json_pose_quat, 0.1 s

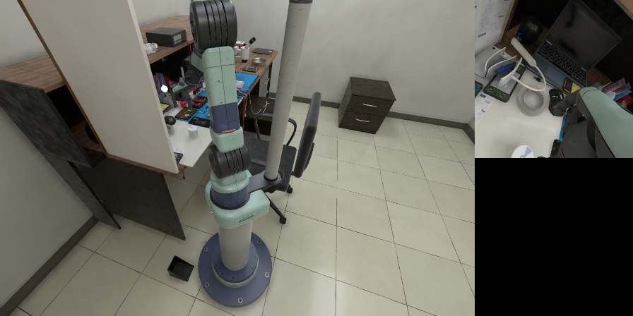R 66 -470 192, 1 0 -100, 67 -75 0, 44, tips 15 6 124, 15 87 125, 6 44 75, -10 40 66, -21 39 59. Camera 214 477 698, -31 -66 -68, -91 42 0
{"arm": {"position": [0.066, -0.470, 0.192], "rotation": [0.000, 0.934, 0.356, 0.003], "gripper": 0.044, "thumb": [0.015, 0.006, 0.124], "index": [0.015, 0.087, 0.125], "middle": [0.006, 0.044, 0.075], "ring": [-0.010, 0.040, 0.066], "little": [-0.021, 0.039, 0.059]}}

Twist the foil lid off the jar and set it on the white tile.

{"arm": {"position": [0.047, -0.469, 0.158], "rotation": [-0.002, 0.967, 0.256, 0.000], "thumb": [0.015, 0.006, 0.125], "index": [0.015, 0.088, 0.126]}}
